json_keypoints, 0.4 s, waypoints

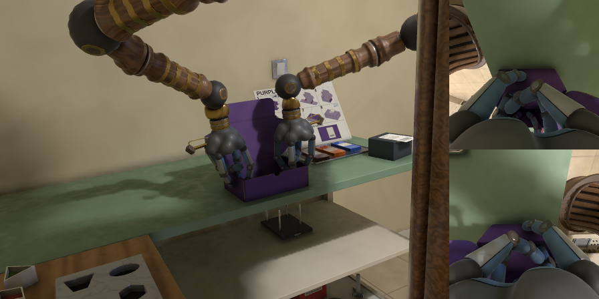R 651 -131 891, 0 -9 -100, -69 72 -7, 0, tips 0 37 122, 7 1 177, -2 30 180, -31 3 180. L 656 113 899, 0 -13 -99, 72 69 -9, 0, tips 0 -35 122, 8 0 178, -3 -39 183, -38 -3 182. Base. Camera -370 563 1299, 89 -38 -25, -41 -91 -9
{"right": {"points": [651.3, -120.2, 1010.7, 658.2, -138.6, 891.9, 644.4, -124.2, 890.6], "thumb": [0.0, 37.1, 122.1], "index": [7.2, 0.6, 177.3], "middle": [-2.2, 30.2, 179.8], "ring": [-30.5, 2.6, 179.9]}, "left": {"points": [657.0, 128.0, 1018.1, 663.7, 119.5, 898.2, 649.2, 105.8, 900.1], "thumb": [0.0, -34.6, 121.6], "index": [7.5, -0.1, 178.0], "middle": [-2.7, -38.7, 182.8], "ring": [-37.6, -2.6, 182.5]}, "base": [0.0, 0.0, 0.000]}

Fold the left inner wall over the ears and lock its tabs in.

{"right": {"points": [651.9, -124.0, 1008.0, 658.6, -144.1, 889.4, 644.8, -129.7, 887.9], "thumb": [0.0, 34.8, 122.9], "index": [7.4, 0.8, 177.3], "middle": [6.5, 15.1, 173.6], "ring": [-14.9, -10.3, 173.2]}, "left": {"points": [657.9, 131.9, 1017.8, 664.7, 124.3, 897.8, 650.3, 110.5, 899.5], "thumb": [0.0, -34.4, 121.0], "index": [7.3, -0.2, 175.7], "middle": [1.0, -25.0, 178.1], "ring": [-24.6, 0.9, 177.6]}}
